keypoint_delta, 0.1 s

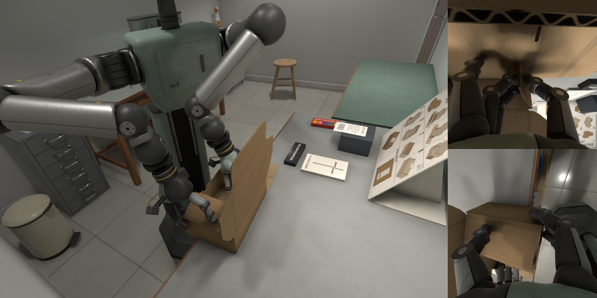R -129 529 430, 30 95 -12, -87 32 37, 116, tips 0 -64 143, 23 20 147, 0 69 147, -23 44 145. L 33 573 587, 43 89 -16, 48 -7 88, 0, tips 0 9 141, 23 -72 148, 0 -7 145, -23 2 144. Base. Camera 1388, -5 58 81, 100 9 0

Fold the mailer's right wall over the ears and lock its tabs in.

R501505503466510495525490491t500530501i500500500m500499500r500505502 L502509498500501506500502506t500486493i500499500m500514494r500507496 B500500500
